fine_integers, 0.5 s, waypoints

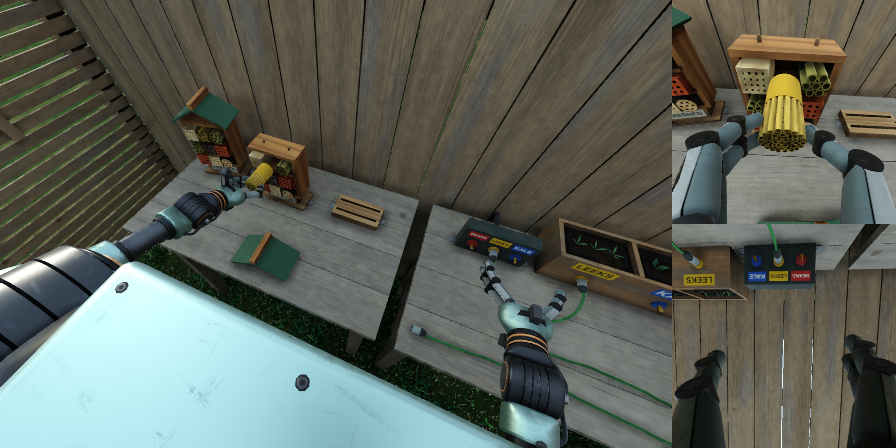R 478 -265 297, 96 -8 -28, 6 100 -7, 126, tips 0 -75 146, 12 74 147, -12 74 147. L 534 504 227, 88 1 -48, 1 -100 0, 41, tips 0 29 145, 12 -30 147, -12 -29 146. Base. Camera 117 30 841, 52 22 -83, 40 -92 0
47824,-26457,29699,79,18516,-1075,12610,0,-7493,14557,1151,7367,14672,-1152,7367,14672,53364,50428,22652,-26926,-168,-16030,4140,0,2899,14483,1151,-2977,14665,-1152,-2924,14629,0,0,0

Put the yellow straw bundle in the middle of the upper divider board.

47816,-26473,29697,132,18602,-976,12610,0,-7487,14559,1152,7360,14675,-1152,7360,14675,56114,50402,22623,-26818,-191,-16132,2733,0,483,13623,1151,-988,14076,-1151,-1030,14129,3,5,5
